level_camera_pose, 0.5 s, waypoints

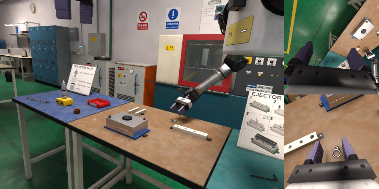R 236 358 1049, -68 52 -51, -61 -1 79, 52. L -194 -83 536, -3 100 5, 24 -4 97, 94. Base. Camera 439, 1 24 97, 100 -6 0
R559590512432552449439499579052 L452479384497600505524496597094 B500500500

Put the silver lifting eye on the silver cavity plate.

R563590514421551465459499591052
